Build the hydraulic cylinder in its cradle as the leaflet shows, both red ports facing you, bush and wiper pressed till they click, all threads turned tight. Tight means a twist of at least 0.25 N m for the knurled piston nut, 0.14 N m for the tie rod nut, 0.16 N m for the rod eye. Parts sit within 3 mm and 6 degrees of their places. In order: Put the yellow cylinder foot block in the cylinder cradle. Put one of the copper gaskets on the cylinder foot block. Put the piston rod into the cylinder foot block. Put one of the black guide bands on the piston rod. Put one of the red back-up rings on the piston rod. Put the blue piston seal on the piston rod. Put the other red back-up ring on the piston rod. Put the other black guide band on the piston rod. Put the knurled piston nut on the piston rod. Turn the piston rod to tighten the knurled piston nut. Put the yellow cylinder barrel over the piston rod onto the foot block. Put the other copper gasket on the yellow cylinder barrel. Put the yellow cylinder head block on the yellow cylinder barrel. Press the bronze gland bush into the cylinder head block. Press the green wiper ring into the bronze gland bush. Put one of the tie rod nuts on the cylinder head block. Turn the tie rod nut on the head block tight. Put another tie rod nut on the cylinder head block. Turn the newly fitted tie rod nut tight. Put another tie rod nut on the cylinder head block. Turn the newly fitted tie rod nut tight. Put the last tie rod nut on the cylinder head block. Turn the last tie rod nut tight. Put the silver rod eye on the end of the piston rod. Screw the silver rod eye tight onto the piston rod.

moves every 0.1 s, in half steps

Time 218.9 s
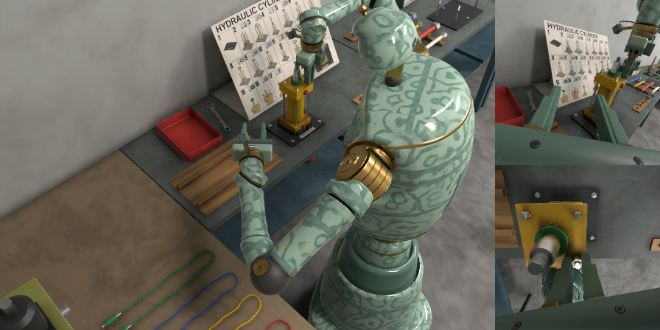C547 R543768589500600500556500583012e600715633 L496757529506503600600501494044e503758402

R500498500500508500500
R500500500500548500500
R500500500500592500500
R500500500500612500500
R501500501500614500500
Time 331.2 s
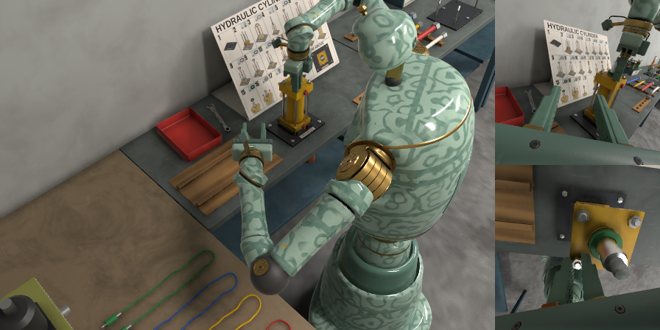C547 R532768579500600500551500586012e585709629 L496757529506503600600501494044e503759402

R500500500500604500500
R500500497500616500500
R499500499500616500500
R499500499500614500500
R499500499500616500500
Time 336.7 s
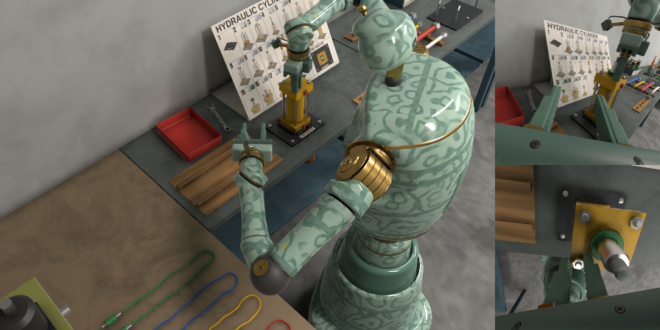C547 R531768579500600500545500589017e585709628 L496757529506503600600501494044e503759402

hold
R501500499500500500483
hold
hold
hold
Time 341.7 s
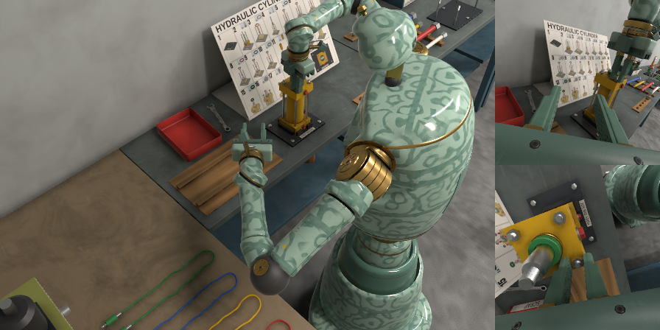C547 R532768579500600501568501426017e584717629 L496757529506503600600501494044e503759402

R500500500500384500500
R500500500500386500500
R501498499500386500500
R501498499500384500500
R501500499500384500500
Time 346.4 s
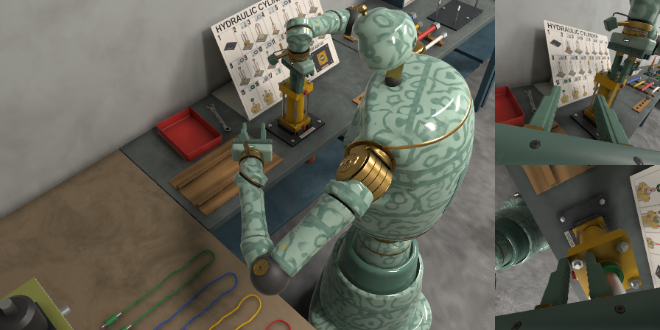C547 R532768579499600500446500584022e581736628 L496757529506503600600501494044e503759402

hold
hold
hold
hold
hold
R500498500501490499500
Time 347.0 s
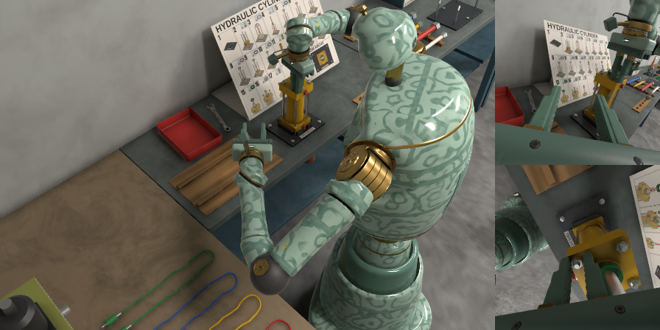C547 R532769579500600500445500583017e581736628 L496757529506503600600501494044e503759402

R500498500500450500500
R501500499500408500500
R501500499501390501500
R500498500501386501500
R500498500500384500500
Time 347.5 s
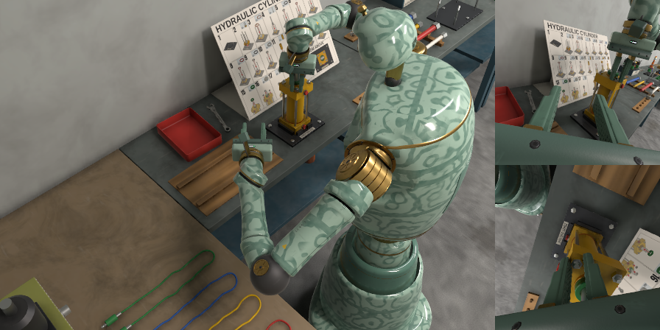C547 R531768579500600501400500509017e582730629 L496757529506503600600501494044e503759402

R501498499500384500500
R501500499499384501500
R500500500499386501500
R501498501500386500500
R501498501500386500500
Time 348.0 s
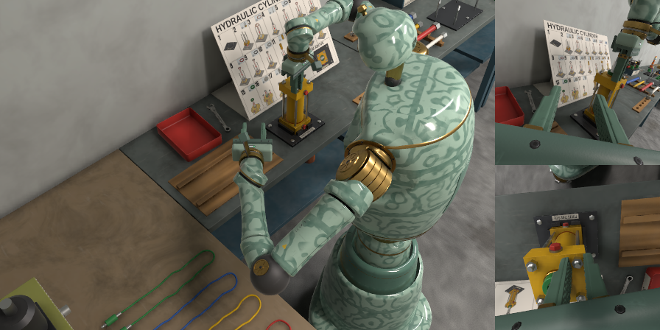C547 R532768579500600500446500416017e583723630 L496757529506503600600501494044e503759402

R500498500500384500500
R501498499500384500500
R501500499500384500500
R500500500499384501500
R500498500499386501500
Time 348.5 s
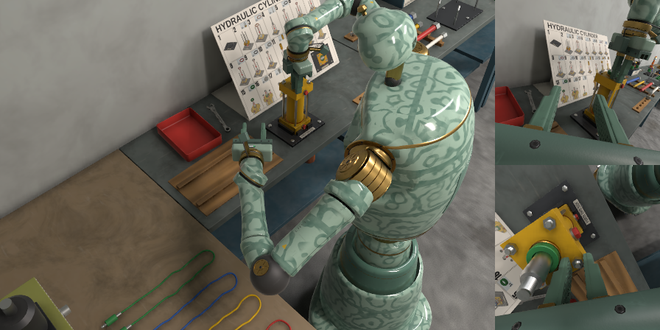C547 R532768579500600500550500414017e584718629 L496757529506503600600501494044e503759402

R501498499500386500500
R501500499500384500500
R500500500499384501500
R500498500500386500500
R501498499500386500500
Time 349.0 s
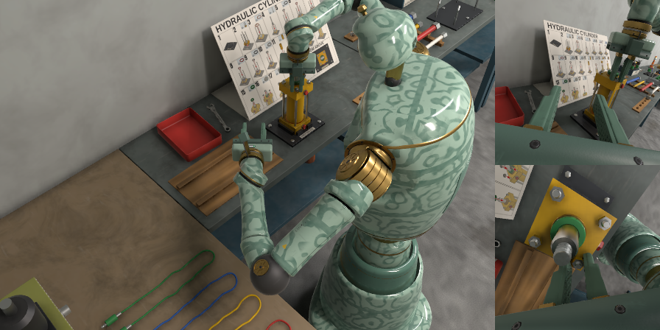C547 R532768579500600500600500504017e584713629 L496757529506503600600501494044e503759402

R501498499500384500500
R500500500500384500500
R500500500500384500500
R500498500499392501500
R501498499500434500500
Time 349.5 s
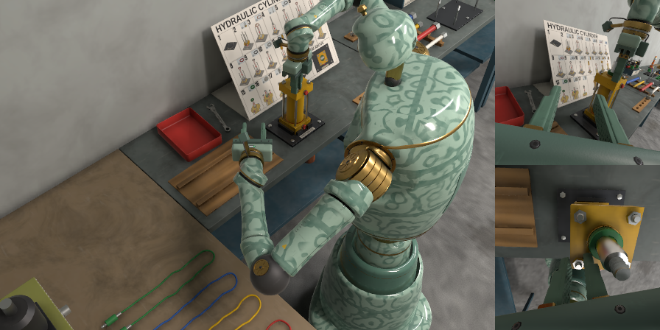C547 R531768579500600500548500587017e585709629 L496757529506503600600501494044e503759402

R503498500500478500483
hold
R500500497500500500500
hold
R499500499500508500500
R500500500500546500500
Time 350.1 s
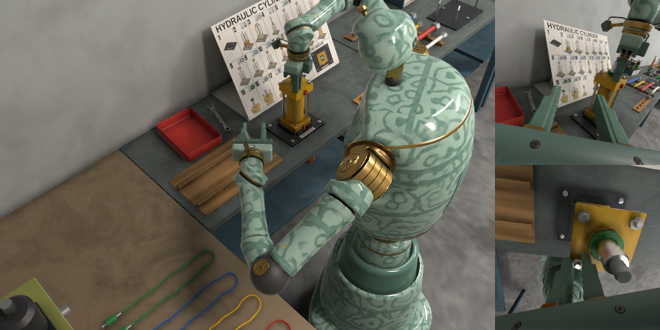C547 R532768579500600500547500588012e585709628 L496757529506503600600501494044e503759402

R500500500500588500500
R500500500500608500500
R499500499500610500500
R499500499500610500500
R499500499500610500500
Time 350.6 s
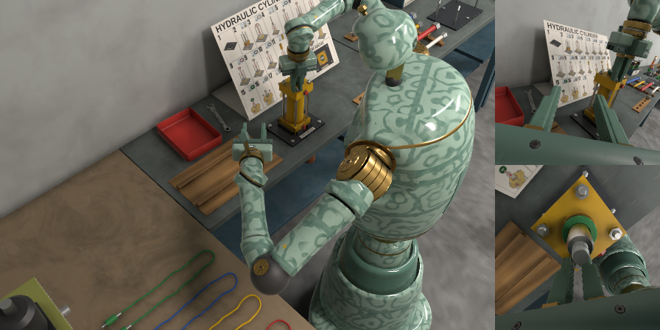C547 R532768579500600500599500514012e584713629 L496757529506503600600501494044e503759402

R499500499500610500500
R499500499500610500500
R499500499500610500500
R499500499500610500500
R499500499500610500500
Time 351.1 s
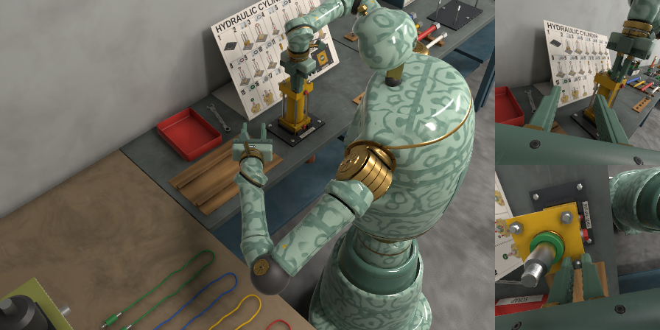C547 R532768579500600500562500422012e584717629 L496757529506503600600501494044e503759402

R499500499500610500500
R499500499500610500500
R499500499500610500500
R497500500500610500500e496514499
R499500501500610500500
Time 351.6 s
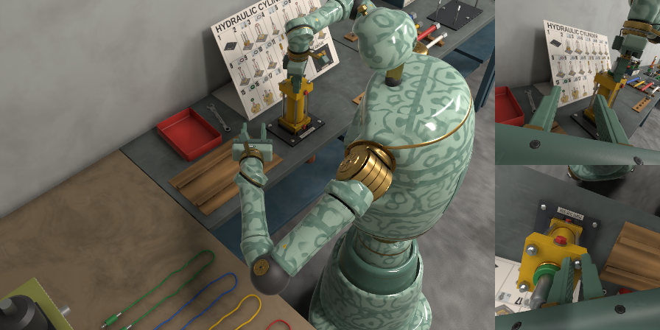C547 R532768579500600500464500407012e583722630 L496757529506503600600501494044e503759402

R499500501500610500500
R499500501500610500500
R499500501501610499500
R499500501501610499500
R499500501500610500500
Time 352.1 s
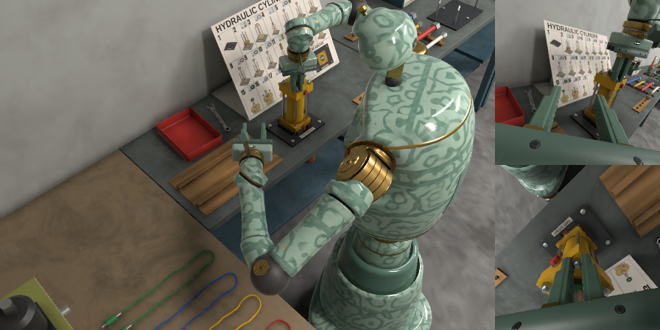C547 R532769579500600500401500484012e582727629 L496757529506503600600501494044e503758402

R499500501500604500500
R500500500500566500500
R500500500
hold
hold
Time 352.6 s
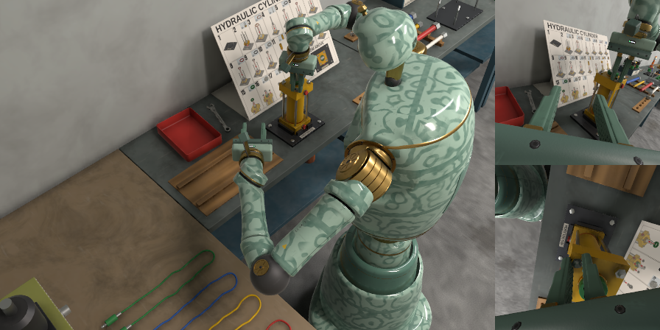C547 R532769579500600500405500532013e582730629 L496757529506503600600501494044e503758402

R500500500501502501510
R500500500501502501504
hold
hold
R501486499
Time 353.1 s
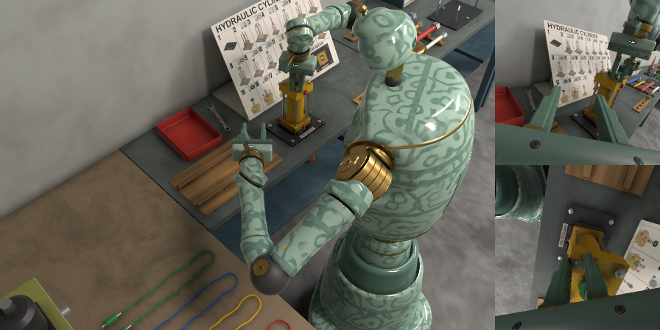C547 R532769579499600500406499533017e582730629 L496757529506503600600501494044e503759402

R501462499
R501432499
R503404500499502499500
R522412515499504499527
R555452537500508500500
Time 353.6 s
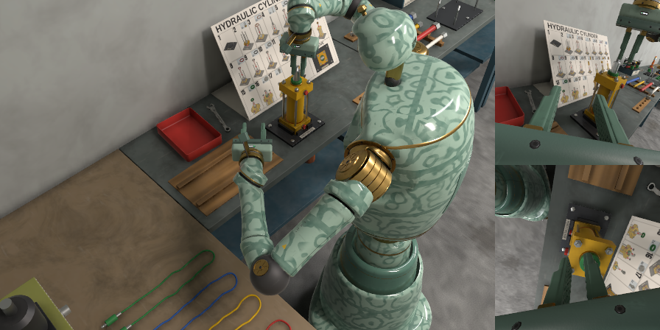C547 R533750580500600500406500534026e582720629 L496757529506503600600501494044e503759402

R582494556500512500500
R592526566500514500500
R593542567501512499500
R592546566501512499500
R593546564501512499500
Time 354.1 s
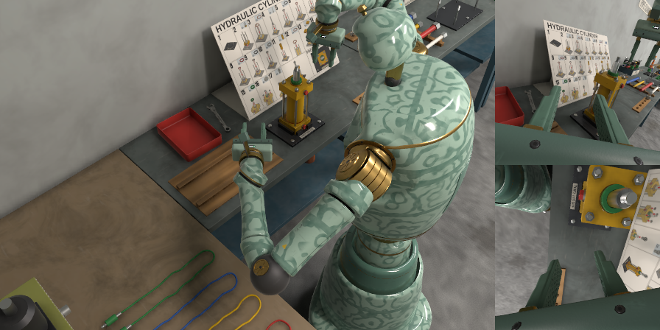C547 R556756597499600500411499545044e616723634 L496757529506503600600501494044e503759402

R593546564501512499500
R592546566501512499500
R592544566500512500500
R593544564500512500500e622482427
R592544563501512499500e599488428
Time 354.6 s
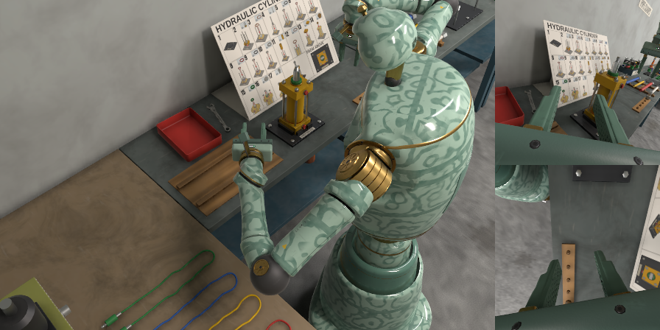C547 R582769615499600499416500555044e654720619 L496757529506503600600501494044e503759402

R590544564503512500500e583490427
R591544567503512500500e569490431
R591544567501512499500
R591544567500512500500
R591544567500512500500
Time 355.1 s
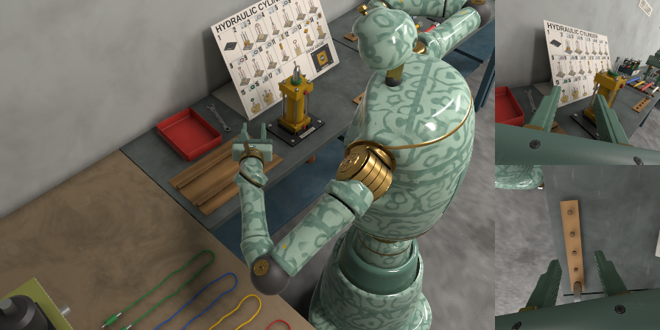C547 R607782634499600500423499564044e672717602 L496757529506503600600501494044e504759402

R592544566501512499500e521506468
R589544566501512499500e515512478
R586542566503512500500e509512487
R576536556503510500500e504510496
R555526540501506499500e500508503
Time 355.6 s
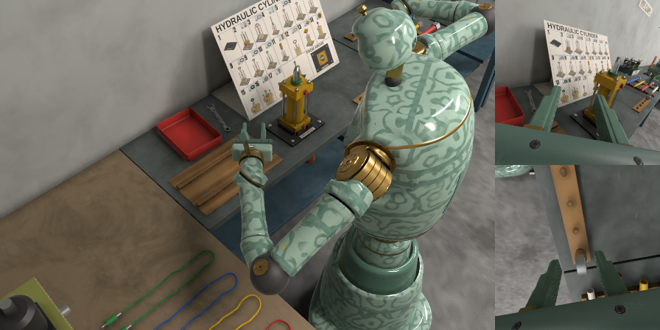C547 R630793650499600500430499571044e676719596 L496757529506503600600501494044e503758402

R531516526500504500500
R510506512
hold
R500498500501500499500
hold
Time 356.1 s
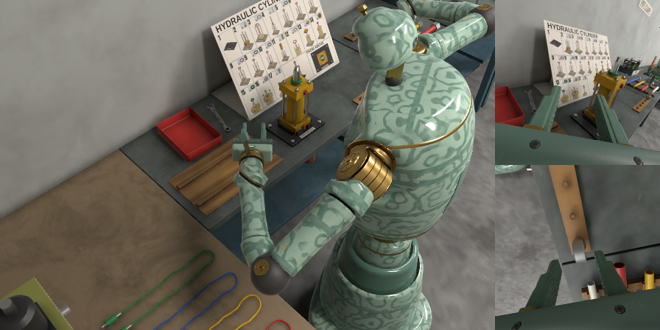C547 R635795654499600500431499572044e676720597 L496757529506503600600501494044e504759402

R499512501
R497536506499502499500
R497546506
R499540501
R500524500
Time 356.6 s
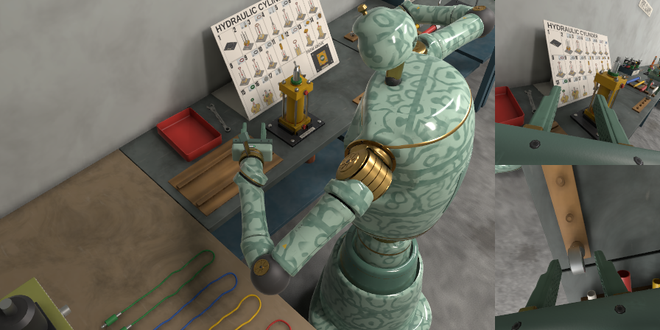C547 R634804655500600500432500573044e674723600 L496757529506503600600501494044e504759402

hold
hold
R500500500500500500460
R501500499500500500460
R501498499500500500464
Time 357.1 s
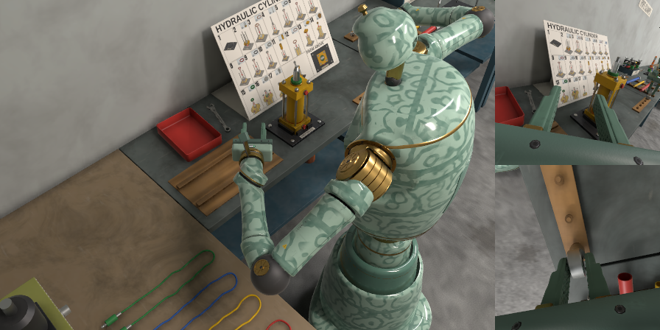C547 R634805655500600500432500573015e674723600 L496757529506503600600501494044e504759402

R500498500
hold
hold
hold
R499472499
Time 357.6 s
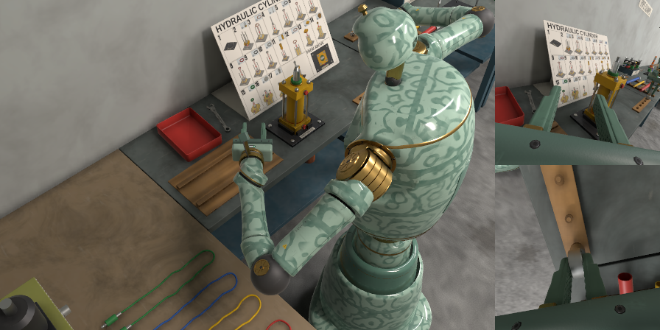C547 R634804655500600500432500573016e674723600 L496757529506503600600501494044e504759402

R491446495500498500500e505484491
R459436476501488499500e503482494
R423440459501474499500e495480506
R402448450500448500500e484480520
R396454445499424501500e473482532
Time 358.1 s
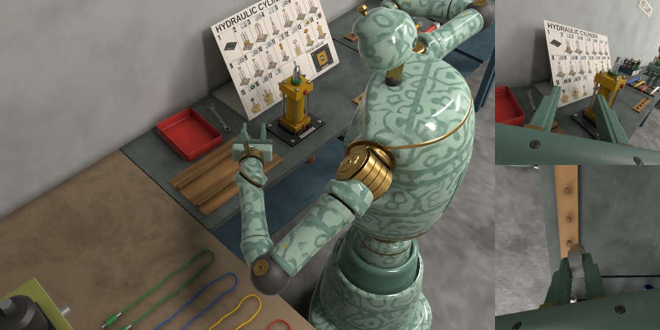C547 R617789646501600501414500550016e673718601 L496757529506503600600501494044e504759402

R399456445499410501500e468484538
R397458446500406500500e459490547
R397458446500404500500e451496553
R397458446499402501500e446504556
R397458446499402501500
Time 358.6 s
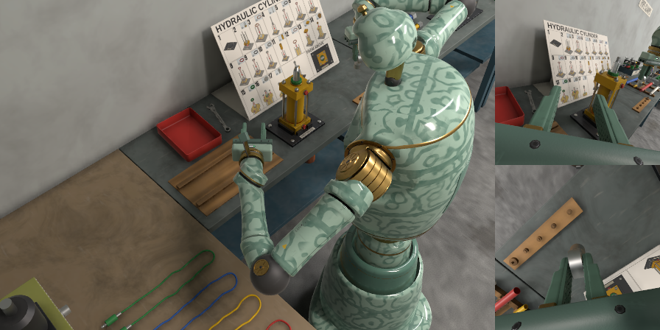C547 R589777631500600501407500464016e662716613 L496757529506503600600501494044e504759402

R397458446500404500500
R397456446500404500500
R400454446499406501500
R406452446497406500500
R411446443500404500500
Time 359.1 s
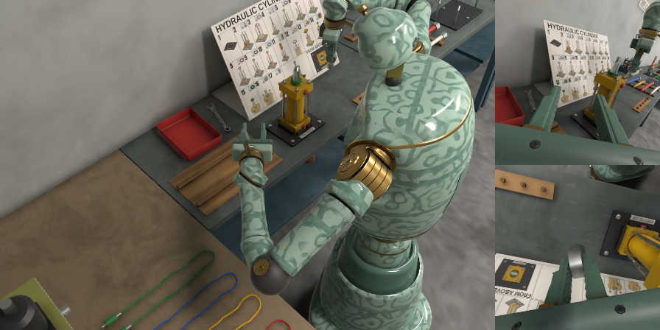C547 R562765616500600501471501404016e635723630 L496757529506503600600501494044e504759402

R417438440500404500500e375518532
R424430438499404501500e378494518
R429424435499404501500e383470506
R434424433500404500500e392446496
R435422435500404500500
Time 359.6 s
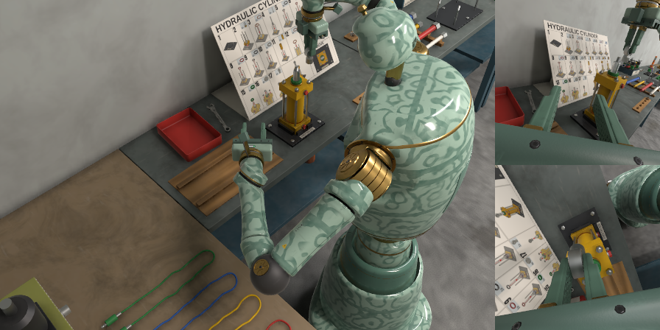C547 R541745599500600501558501419016e602719633 L496757529506503600600501494044e504759402

R439424439499410501500
R451440452499428501500
R466458466499450501500
R484478482499474501500
hold
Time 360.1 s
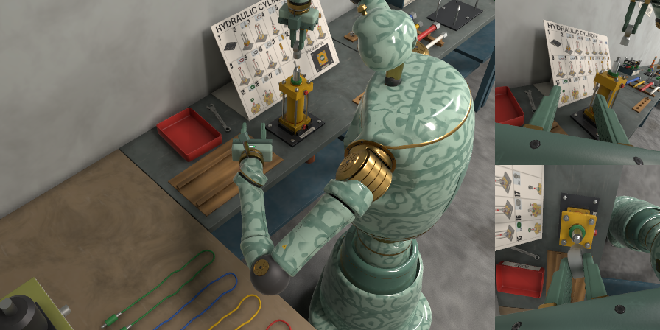C547 R532733589500600501590500456016e586707628 L496757529506503600600501494044e504759402

R501500501500500500500
hold
L501500501
L510500512
L524496527501502499500e456444524
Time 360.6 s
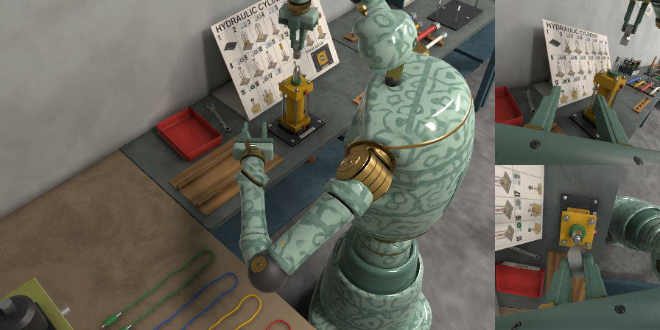C547 R532734589500600501590500456016e586707628 L498757531506502600600501494044e502757403

L531496537501500499500e435412541
L535500548e435416565
L542504561499498501500e444442584
L549506567496498502500e454462597
L554504569e466478602
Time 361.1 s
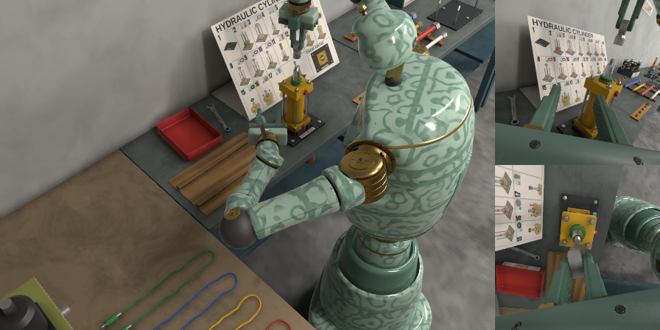C547 R532734589500600501590500456016e586707628 L509757547505503600600501494044e487740422

L555504570e476490603
L554502571e483496604
L554500571e493500602
L555500570e501504602
L555500570500498500500
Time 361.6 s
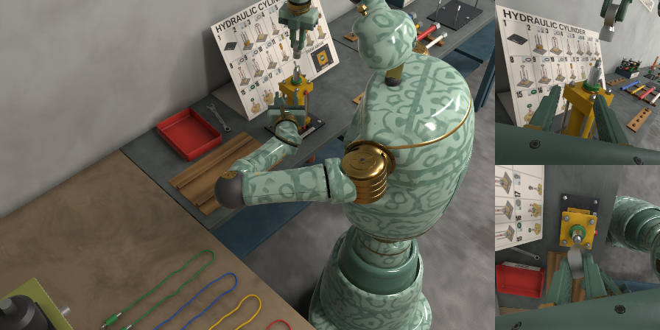C547 R532734589500600501590500456016e586707628 L524758567505503600600501495044e483739450

L551500566
L540498551
L528498534
L513498515
hold
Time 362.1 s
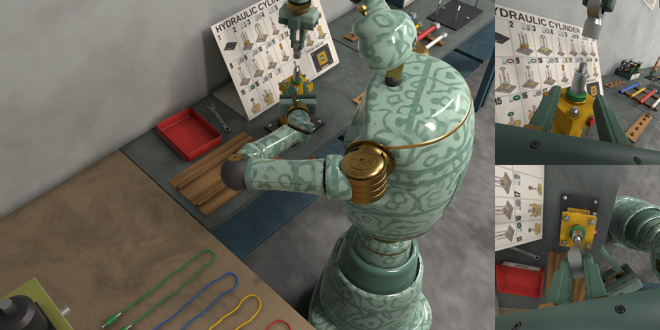C547 R532734589500600501590500456016e586707628 L531758578504503600600501496044e486741466

hold
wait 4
L500500497
hold
hold
R503514500 L504498522
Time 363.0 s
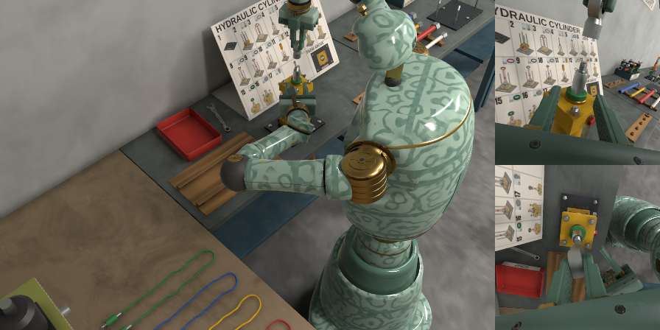C547 R532734589500600501590500456016e586707628 L531758577505503600600501495044e486742466

R501532501500502500500 L508498545
R500538503501504499500 L508500556
R501536501 L505500554
R501526499 L505500545
R501518499 L503500535
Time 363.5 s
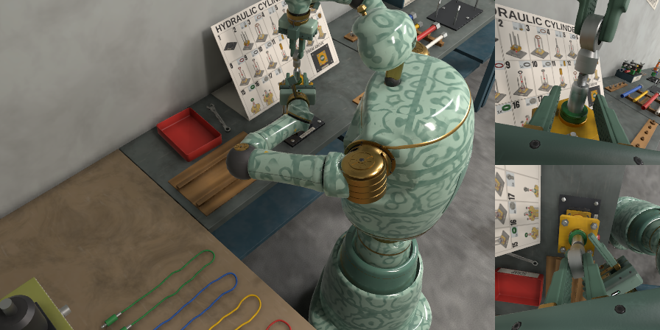C547 R532743589501600501589500454016e586713630 L532758591505503600600501495044e490742477

R500514500 L504500520
R500512500
hold
L499500499
hold
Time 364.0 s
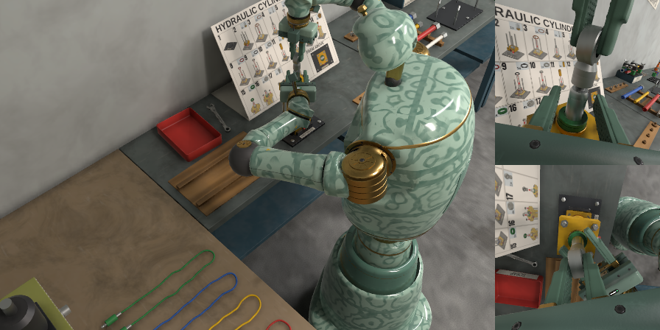C547 R532745589500600501589500454016e586714630 L533758593505503600600501495044e491742479

hold
L500498500
L500498500500502500460
L500498500500502500460
L499500499500500500460
L500500500
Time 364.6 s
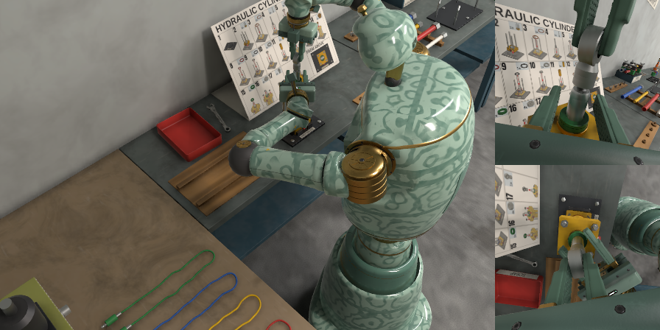C547 R532745589500600501589500454016e586714630 L532758593505503600600501495035e491742479

L500500500500500500465
hold
R500504500500508500500
R500504500500546500500
R500504500499584501500
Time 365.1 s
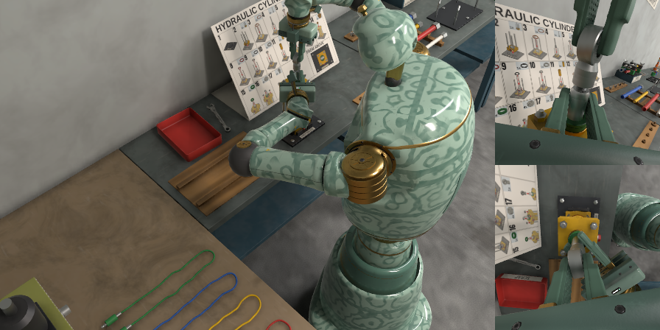C547 R532745589501600501581500442016e586715630 L533758593505503600600501495021e491742479

R501504501499602501500
R500504500499608501500e500506500
R500504500500608500500
R499504501500608500500e500504500
R500504503499608501500e503502500
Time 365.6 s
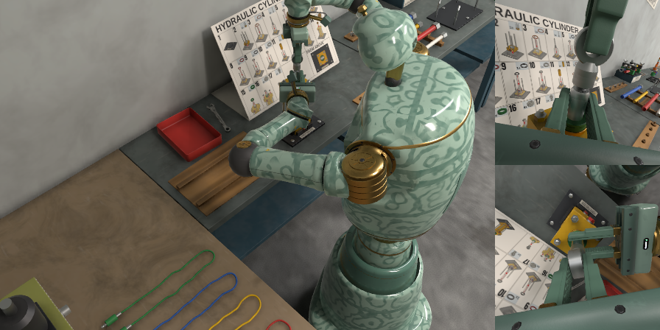C547 R532745589501600501496501400016e586716630 L533758593506503600600501494021e491742479

R501504501500608503500
R500504500501608501500e501506501
R499504501500608500500e504498501
R501504501500608500500
R501504501500608500500e506502503
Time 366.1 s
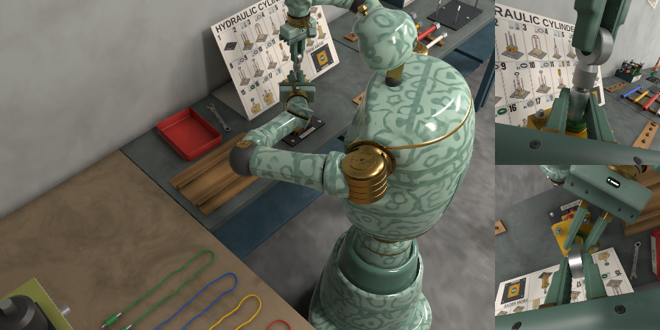C547 R532745590500600500414500450016e586717630 L533758593506503600600501494021e491742479

R500504500500608500500
R500504500500608500500e500504500
R500504500500606500500e504500501
R501504501501608501500
R501504501501608501500e501506501
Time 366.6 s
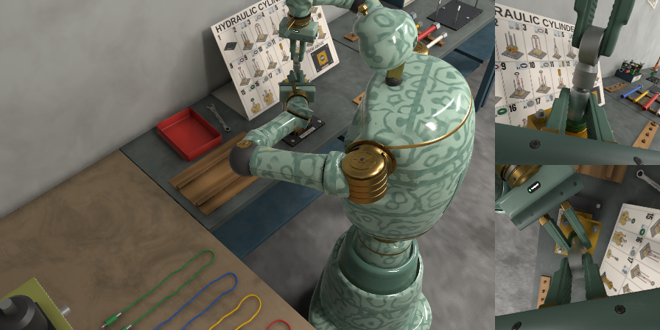C547 R532745589499600500411499546016e586717630 L533758593506503600600501494021e491742479

R499504501500600500500
R499504501500562500500
R500504500501524501530
hold
hold
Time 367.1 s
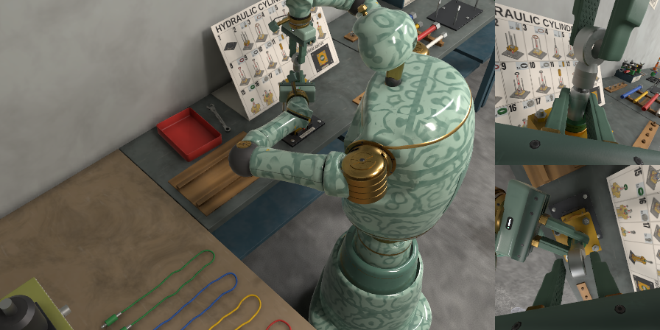C547 R532746590499600501443499582046e586718630 L533758593505503600600501494021e491742479

hold
R500498500500492500500
R500498500500452500500
R500500500500410500500
R500500500500390500500
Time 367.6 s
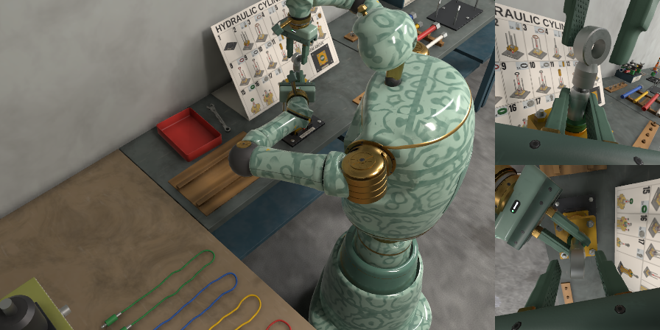C547 R532746590499600501418499557046e587717630 L533758593505503600600501495021e491742479

R500500500500388500500
R500498500500388500500
R500498500500386500500
R501498499500386500500
R501500499500388500500
